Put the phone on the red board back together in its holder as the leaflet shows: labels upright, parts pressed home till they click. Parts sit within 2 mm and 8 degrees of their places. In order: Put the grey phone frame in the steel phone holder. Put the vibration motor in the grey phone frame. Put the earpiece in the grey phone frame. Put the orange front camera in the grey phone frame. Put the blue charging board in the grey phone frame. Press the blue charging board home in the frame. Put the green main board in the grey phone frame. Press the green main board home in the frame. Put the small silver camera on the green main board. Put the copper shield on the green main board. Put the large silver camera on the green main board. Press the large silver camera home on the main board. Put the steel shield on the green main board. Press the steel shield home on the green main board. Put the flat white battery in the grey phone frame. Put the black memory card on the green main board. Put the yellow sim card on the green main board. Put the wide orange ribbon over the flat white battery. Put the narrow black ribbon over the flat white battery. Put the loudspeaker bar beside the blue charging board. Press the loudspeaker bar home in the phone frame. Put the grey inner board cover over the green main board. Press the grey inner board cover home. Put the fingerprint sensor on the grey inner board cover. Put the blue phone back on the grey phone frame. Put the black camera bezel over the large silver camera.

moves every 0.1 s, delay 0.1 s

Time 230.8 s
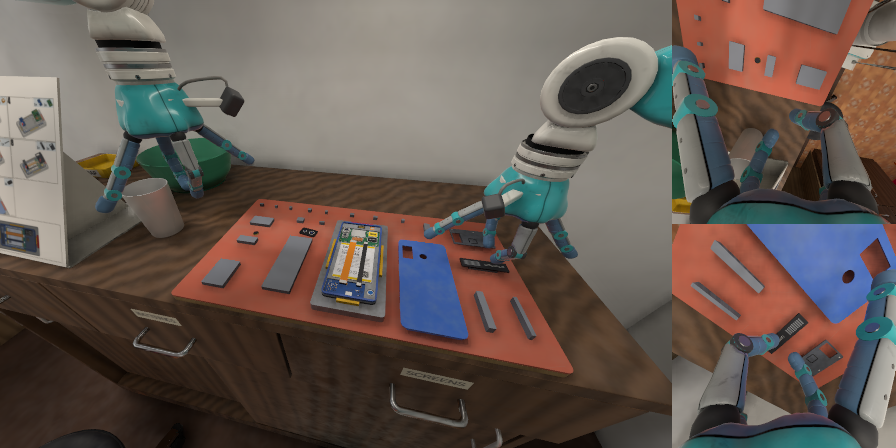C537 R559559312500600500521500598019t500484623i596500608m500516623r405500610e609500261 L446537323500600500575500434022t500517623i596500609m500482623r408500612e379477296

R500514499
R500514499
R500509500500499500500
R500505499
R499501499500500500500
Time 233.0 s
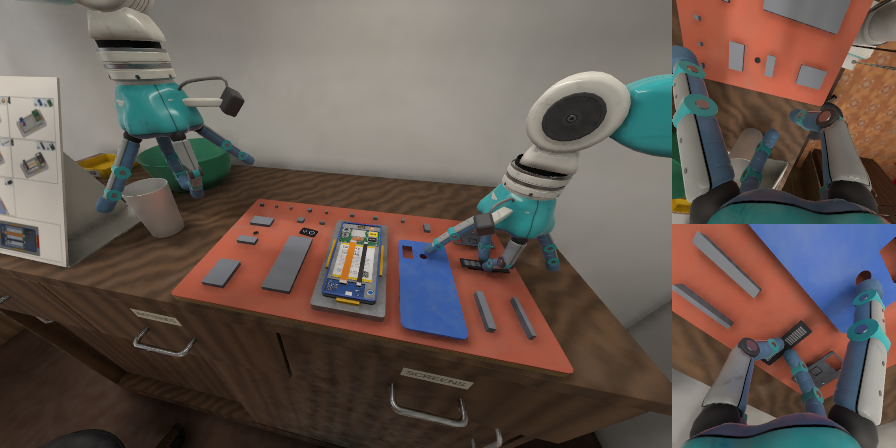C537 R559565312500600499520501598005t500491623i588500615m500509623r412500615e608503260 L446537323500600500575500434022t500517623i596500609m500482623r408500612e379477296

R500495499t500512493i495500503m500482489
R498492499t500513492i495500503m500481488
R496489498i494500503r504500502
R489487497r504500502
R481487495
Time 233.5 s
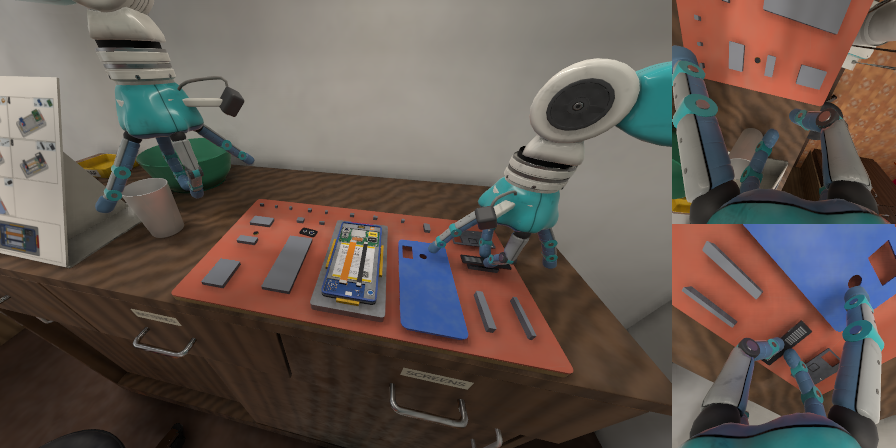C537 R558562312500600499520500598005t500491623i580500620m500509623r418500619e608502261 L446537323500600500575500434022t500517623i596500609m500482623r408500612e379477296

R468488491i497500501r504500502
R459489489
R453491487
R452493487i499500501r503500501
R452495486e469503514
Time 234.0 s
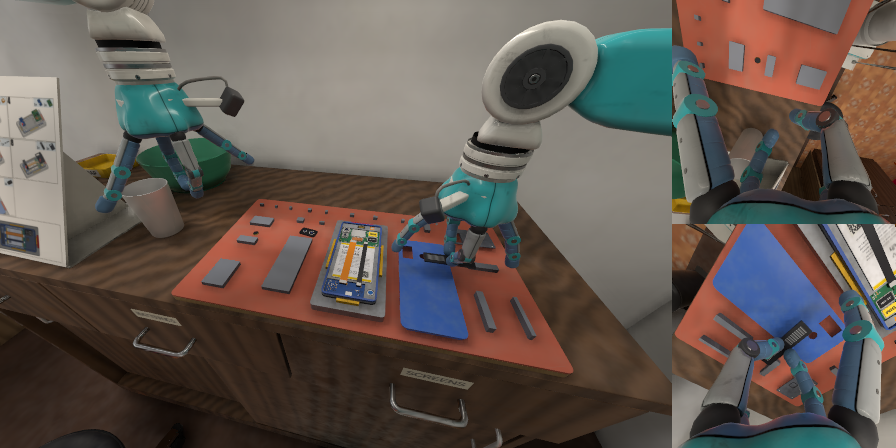C537 R538557307501600500520500598005t500491623i576500621m500509623r422500621e599503266 L446537323500600500575500434022t500517623i596500609m500482623r408500612e379477296

R451497486e466502513
R451498487
R452500487
R458501488
R467503490
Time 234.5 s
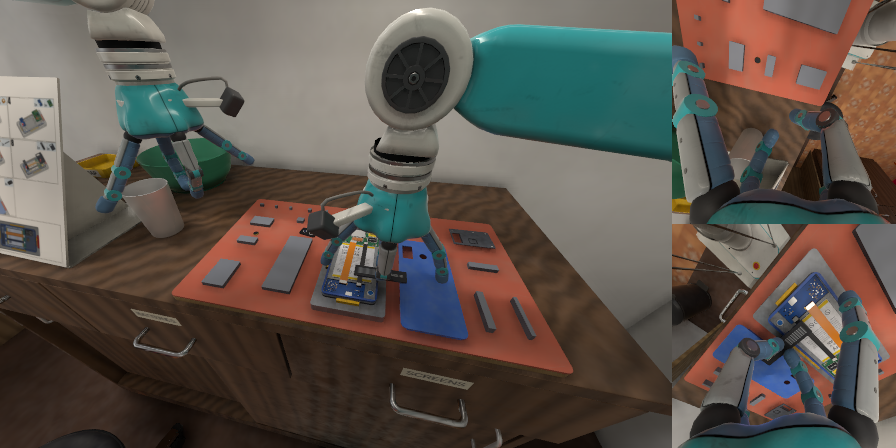C537 R512557300501600499520500598005t500491623i575500622m500509623r425500622e580505272 L446537323500600500575500434022t500517623i596500609m500482623r408500612e379477296

R478506493
R488506496
R495504498
hold
hold
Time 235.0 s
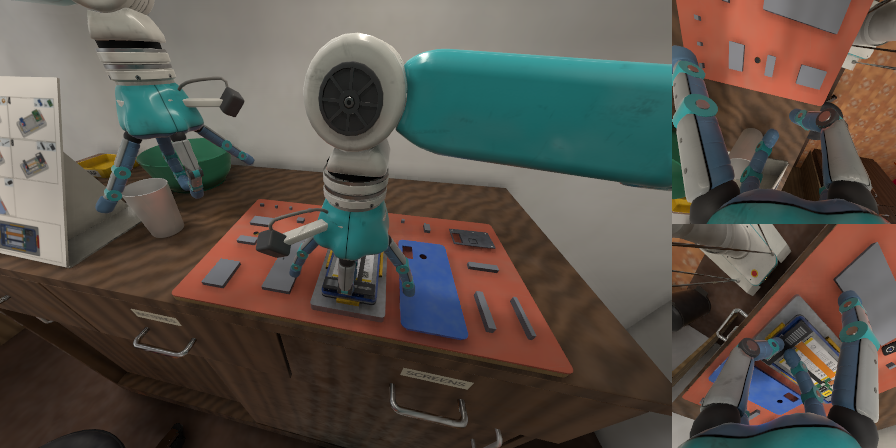C537 R504560298501600500520500598005t500491623i575500622m500509623r425500622e571507273 L446537323500600500575500434022t500517623i596500609m500482623r408500612e379477296

R500499499500501500500
hold
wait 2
R500499500
R501501500
R501503500499500500500
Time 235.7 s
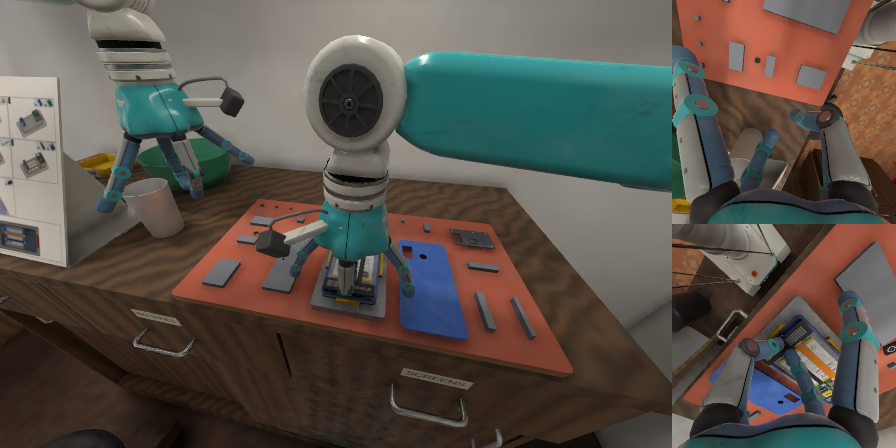C537 R504560298501600499521500598005t500491623i575500622m500509623r425500622e571507273 L446537323500600500575500434022t500517623i596500609m500482623r408500612e379477296

R501504499
hold
R499500499
hold
hold
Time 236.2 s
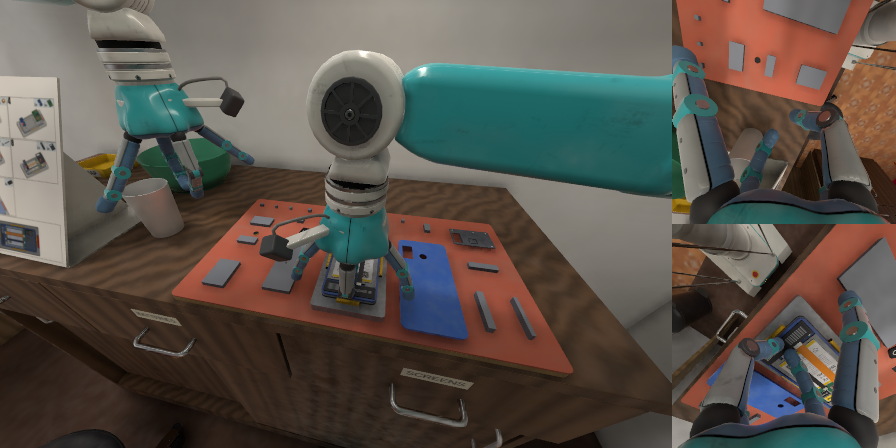C537 R504562298501600498521501598005t500491623i575500622m500509623r425500622e570507272 L446537323500600500575500434022t500517623i596500609m500482623r408500612e379477296

hold
Rt500512493i502500499m500483489r498500499
Rt500506496i510500495m500491494r491500495
Rt500499499i512500493m500500499r483500490
Rt500497500i517500488m500504500
Rt500496501r490500493
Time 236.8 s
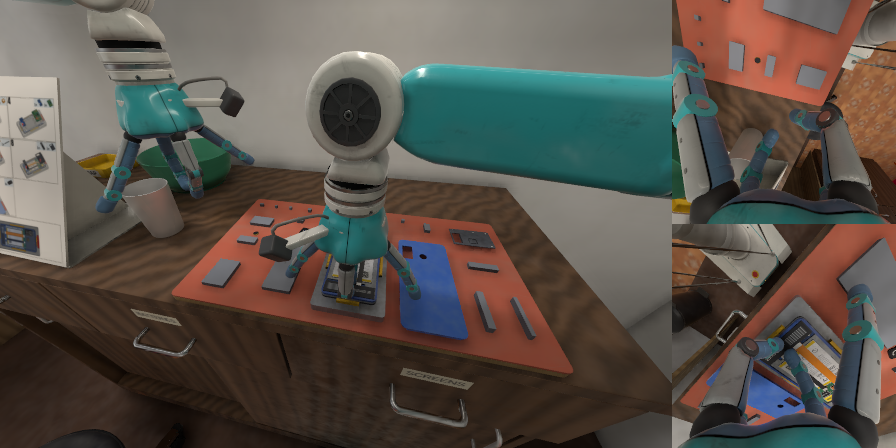C537 R504562298501600499521501598005t500490622i583500618m500509622r417500618e570507272 L446537323500600500575500434022t500517623i596500609m500482623r408500612e379477296

Rt500497501i509500493m500504501r493500494
Rm500502501
hold
R500497499
R500494499t500501500
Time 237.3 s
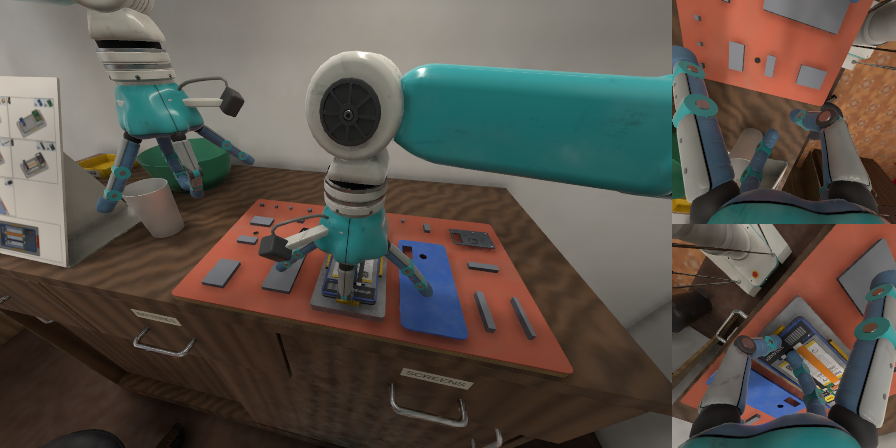C537 R504562298501600499521501598013t500487623i596500609m500513623r404500609e570507272 L446537323500600500575500434022t500517623i596500609m500482623r408500612e379477296

R500492499
R500492500
R500494500
R500496499
hold
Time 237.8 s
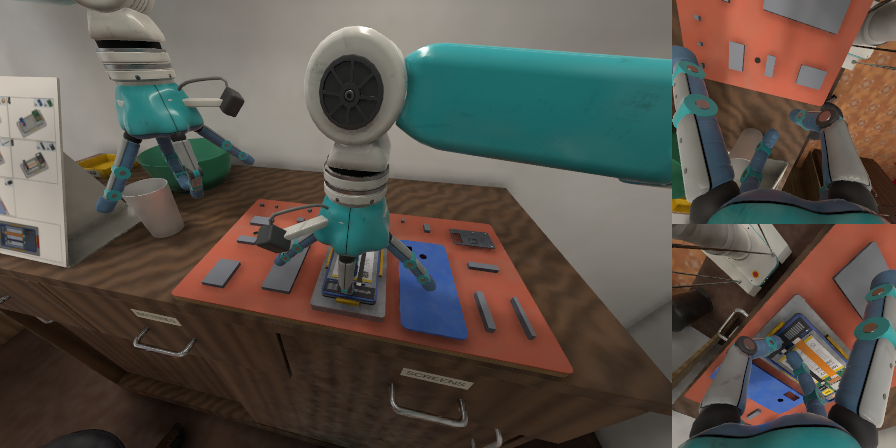C537 R504559298501600499521501598012t500488623i596500609m500513623r404500608e570506273 L446537323500600500575500434022t500517623i596500609m500482623r408500612e379477296

hold
hold
R500501499t500502499m500496498
R500503499501500500500t500509495i497500502m500487493r501500501
R500504499t500502499i501500500m500496498r499500500
R500503498t500508496i498500502m500489494r501500501
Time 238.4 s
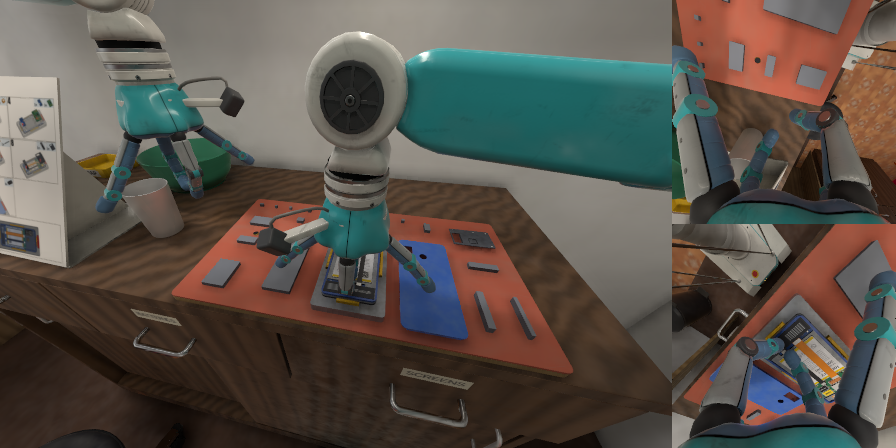C537 R504560298501600499521501598000t500493621i594500610m500506620r404500609e571507273 L446537323500600500575500434022t500517623i596500609m500482623r408500612e379477296

R500504499t500512492i496500503m500483488r504500504
R499506499t500516489i495500504m500478483r505500504
R499509499t500497504i502500498m500505505r499500499
R500510499t500496502i503500497m500506503r499500499
Rt500496502i500500501m500503502r501500501
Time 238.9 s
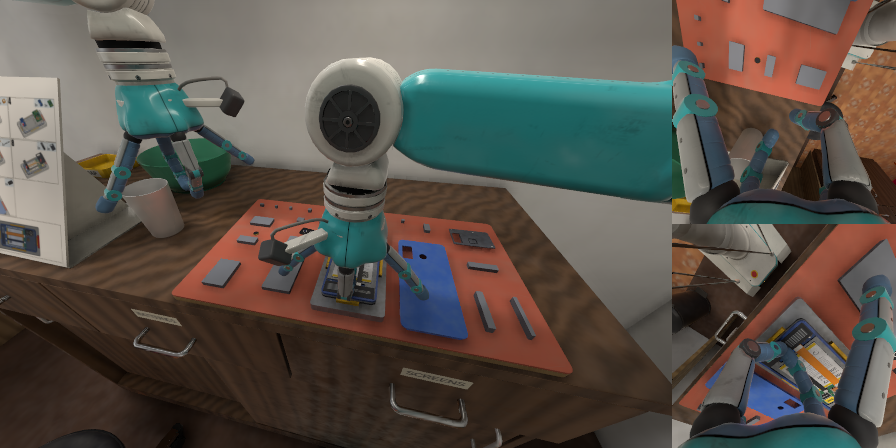C537 R504562298500600499521500598000t500496620i593500611m500505620r406500611e570508272 L446537323500600500575500434022t500517623i596500609m500482623r408500612e379477296

R500509500t500503498m500492495r504500503
Rt500510494i496500503m500483489r505500504
Rt500515491i495500504m500477483r505500504
Ri495500504r505500504
Ri494500504r506500504
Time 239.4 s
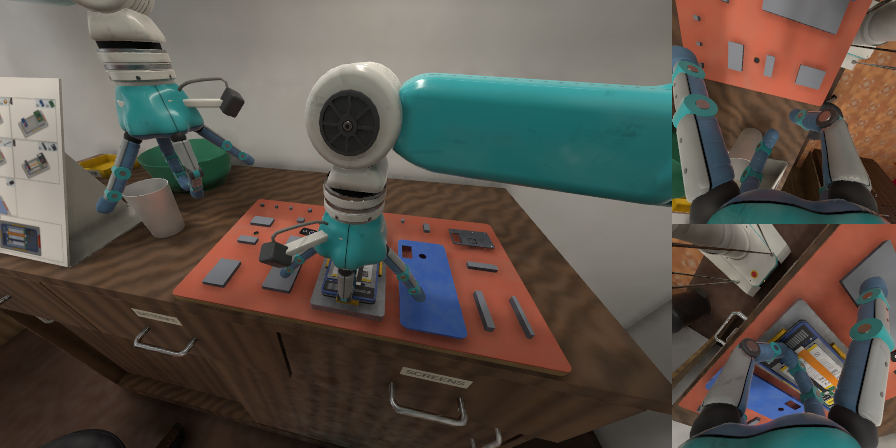C537 R504563298500600499521500598000t500496618i590500614m500504619r411500614e570508272 L446537323500600500575500434022t500517623i596500609m500482623r408500612e379478296

R501507501i494500504r506500504
Ri495500503r505500503
R501506501i496500503r504500502
R501501501t500509495i501500500m500484490r499500499
R501495501t500499501i508500494m500497499r491500494
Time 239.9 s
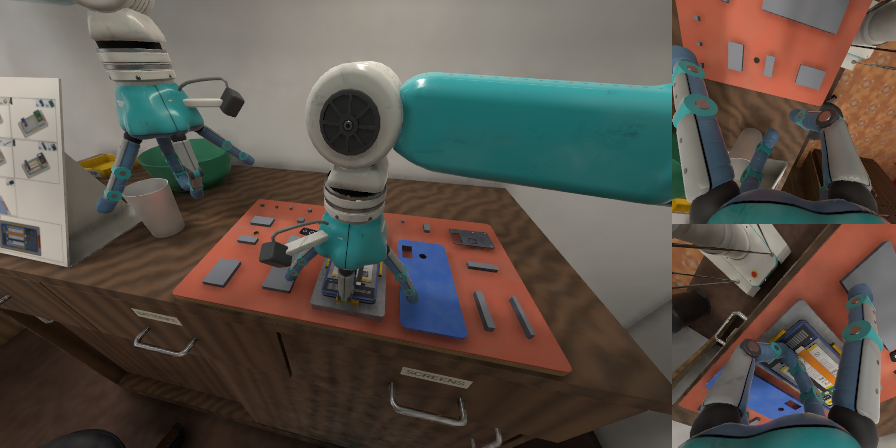C537 R504563298500600499521501598000t500497619i583500619m500504619r418500619e570508272 L446537324500600500575500434022t500517623i596500609m500482623r408500612e379478296

R500489501t500492503m500507503r489500492
R500484499t500492503i511500491m500509503r489500492
R500483498i511500491m500508503r492500494
R500484499
R500490500i503500497
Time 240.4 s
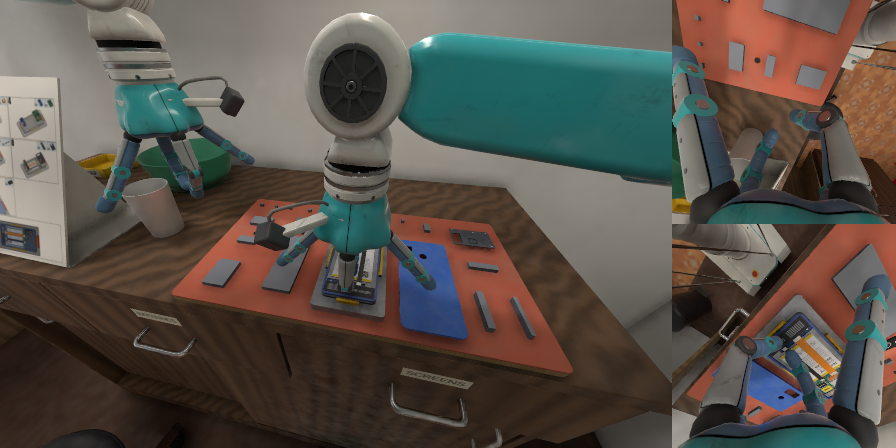C537 R504557298501600499521500598010t500488623i594500611m500512623r404500609e571506273 L446537323500600500575500434022t500517623i596500609m500482623r408500612e379477296

Ri501500499
hold
hold
R505495502t500492500m500509500
R513492506t500484500m500516500e511493503
R525492512m500515500
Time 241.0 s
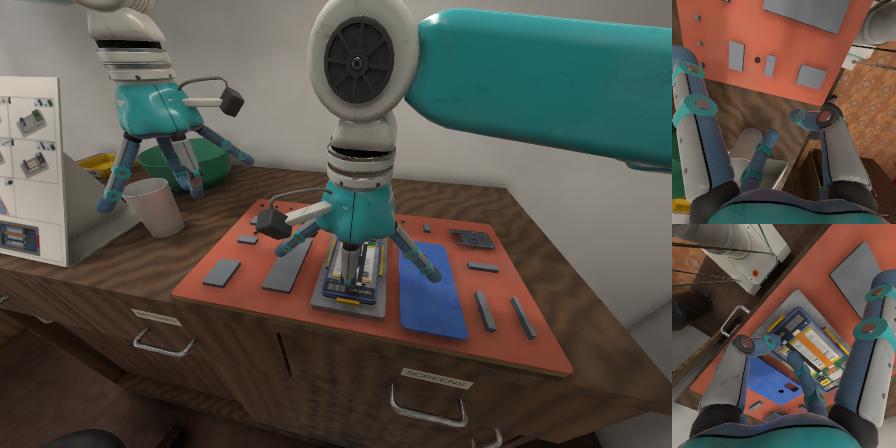C537 R505555298501600499521501598015t500486623i596500608m500514623r404500609e572505274 L446537323500600500575500434022t500517623i596500609m500482623r408500612e379477296

R534495517
R541498521
R544500523
R545501524
R545501524
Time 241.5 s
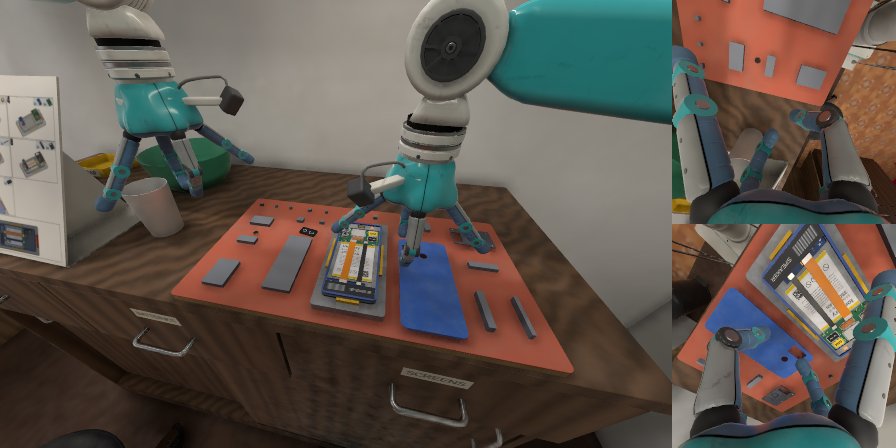C537 R525553310500600499521501598044t500471623i596500608m500529623r404500609e585501273 L446537323500600500575500434022t500517623i596500609m500482623r408500612e379477296

R545502523
R546502523
R545503523
R544504523
R539505520
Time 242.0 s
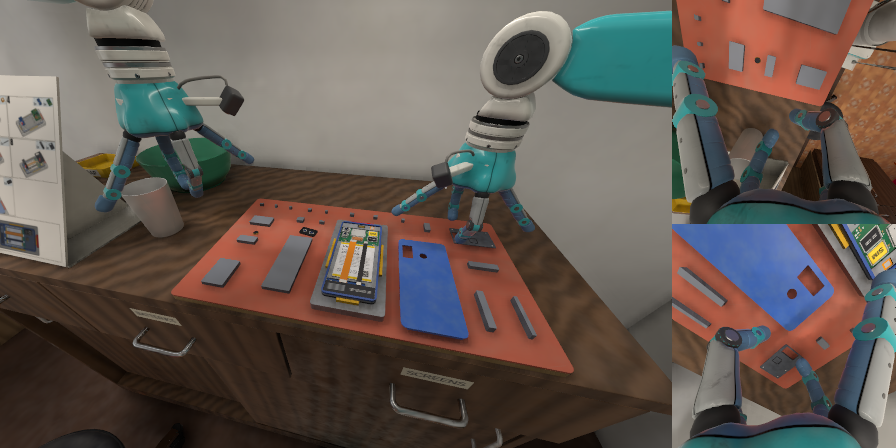C537 R550555323500600499521501598044t500471623i596500608m500529623r404500609e597498269 L446537323500600500575500434022t500517623i596500609m500482623r408500612e379477296

R532505516
R521506510
R512507505
R504504502
R501500500
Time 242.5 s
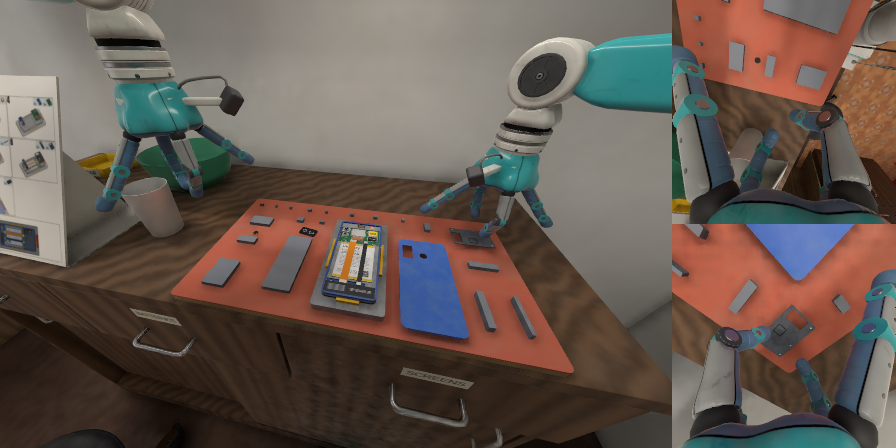C537 R563559329500600499521501598044t500471623i596500608m500529623r404500609e600498268 L446537323500600500575500434022t500517623i596500609m500482623r408500612e379477296

hold
R500499499
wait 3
R498507499500498500500
R498515499
R498515499501498500500e497504500
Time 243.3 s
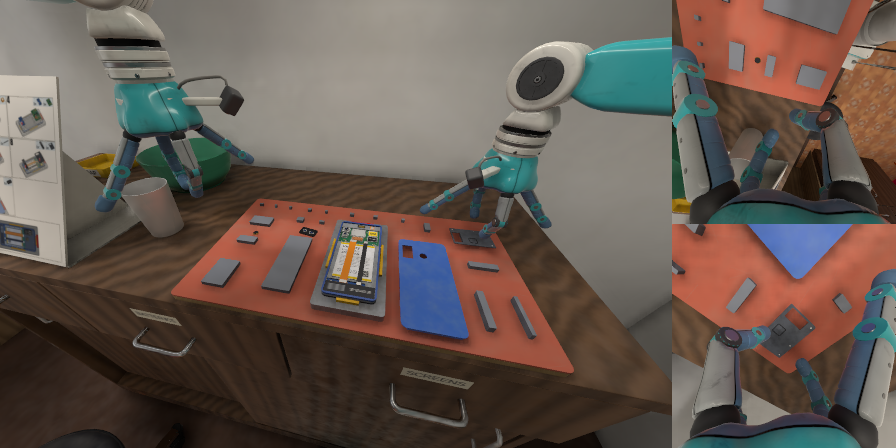C537 R562560329500600499520501598044t500471623i596500608m500529623r404500609e599499268 L446537323500600500575500434022t500517623i596500609m500482623r408500612e379477296

R499510499
R500505499
hold
hold
hold
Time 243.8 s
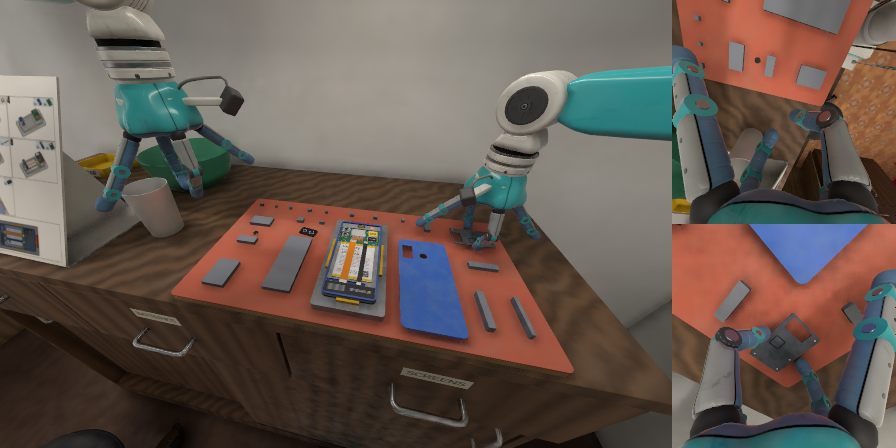C537 R562566329500600500519500598044t500471623i596500608m500529623r404500609e598500268 L446537323500600500575500434022t500517623i596500609m500482623r408500612e379477296

Rt500509500m500492500
Rt500502499m500497499
Rt500506498i498500502m500490497r501500501
Ri496500503r502500502
Rt500505499i496500503r503500502
Rt500504499i496500503m500493498r503500503
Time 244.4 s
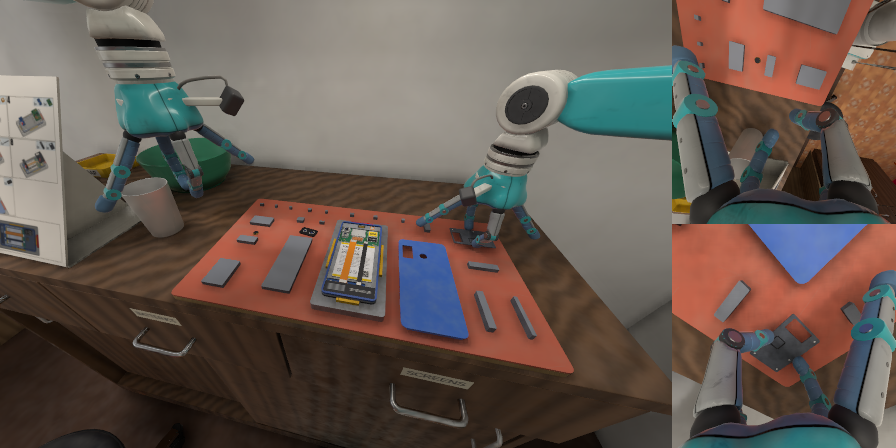C537 R562565330500600500519500598032t500477622i595500610m500523622r405500610e598500268 L446537323500600500575500434022t500517623i596500609m500482623r408500612e379477296

Rt500505498i495500504m500492497r503500502
Rt500506498i495500504m500491497r505500504
Ri495500504m500489496r505500504
R500498499t500508497i495500504m500488495r506500504
R500496499i496500503m500486494r503500502
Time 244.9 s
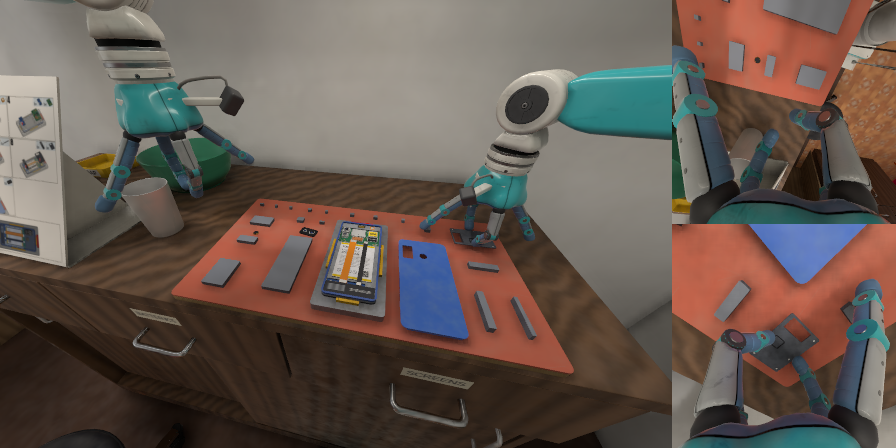C537 R562565329500600500519500598032t500478622i588500615m500523622r411500614e598500268 L446537323500600500575500434022t500517623i596500609m500482623r408500612e379477296

R499492499t500510496i498500501m500485494r503500502
R497489499500500500500i500500499m500484493r504500502
R490487500t500511495i499500500
R480485500i496500502r504500502
R468486499i494500503r505500503
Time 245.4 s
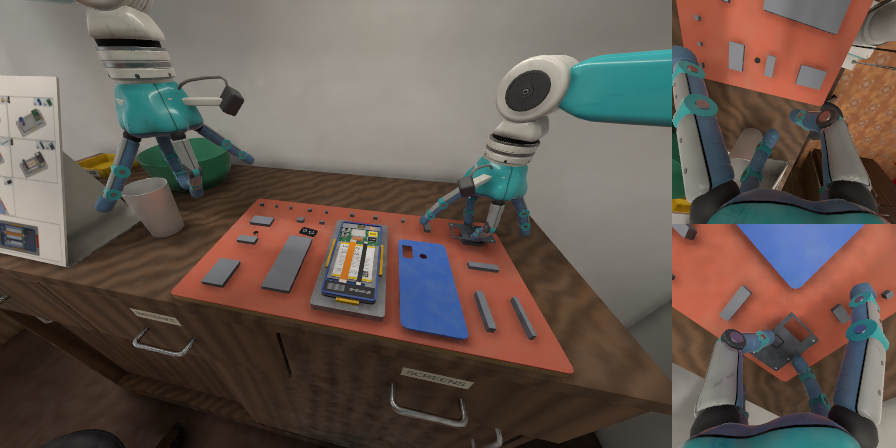C537 R559561329500600500519500598032t500477622i584500617m500522622r418500619e598499269 L446537323500600500575500434022t500517623i596500609m500482623r408500612e379477296

R457488499500501500500
R449491499i494500503r504500502
R447493500
R446495499
R447497499500501500500
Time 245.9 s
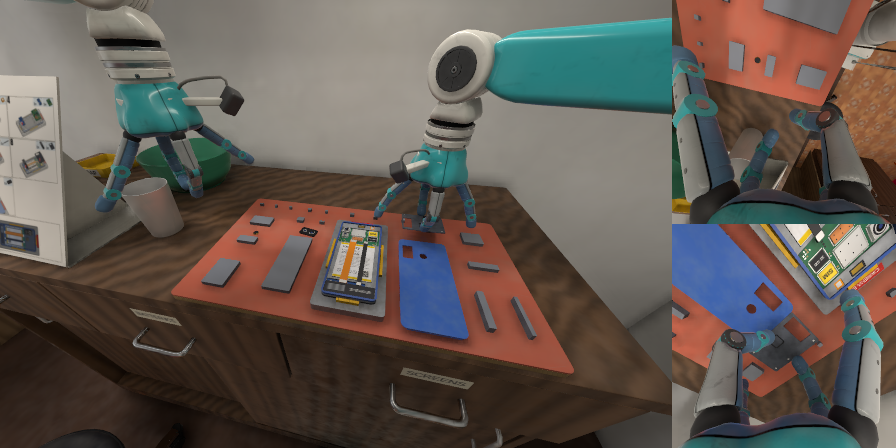C537 R534556330500600500519500598032t500477622i576500621m500522622r423500622e583498275 L446537323500600500575500434022t500517623i596500609m500482623r408500612e379477296

R450500499r501500500
R456502499
R467504499
R481506499
R491506499
